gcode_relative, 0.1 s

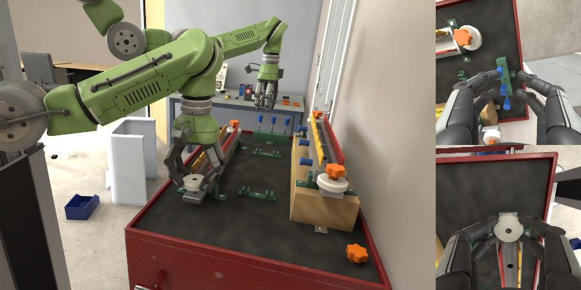R 403 -56 1028, 0 1 -100, -98 22 0, 32, tips 19 -23 145, 18 25 145, -18 25 145, -18 -26 145. L 599 420 1088, 0 -1 -100, 40 92 -1, 30, tips 19 23 146, 18 -23 146, -18 -23 146, -18 23 147. Base. Camera 464 -571 1315, -3 93 -37, 100 5 5

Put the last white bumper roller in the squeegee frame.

T1 G91 G1 X0.1 Y-0.2 Z-1.9 A0.0 B0.0 C0.0 S17.6
T2 G91 G1 X0.0 Y0.0 Z0.0 A0.0 B0.0 C0.0 S29.5
